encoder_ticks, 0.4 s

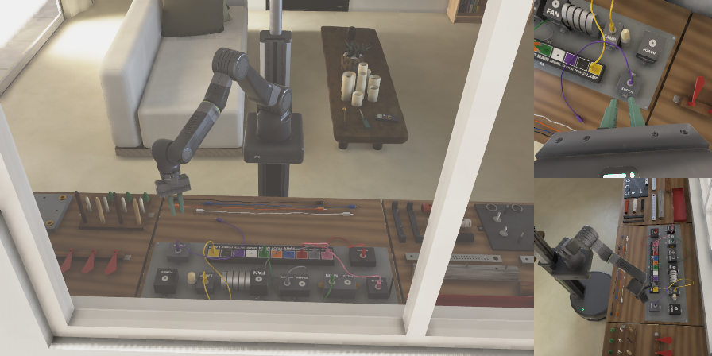R joints 28 54 57 15 60 -60, 646 -328 190, 26 11 -96, 43 -90 1, 19. Torso joints 524. Base. Camera 1991 12 1422, -78 -2 -63, -3 100 0
2367,2663,2696,2216,2725,1364,19,524,0,0,2048

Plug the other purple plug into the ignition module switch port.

2287,2631,2745,2061,2809,1422,19,524,0,0,2048
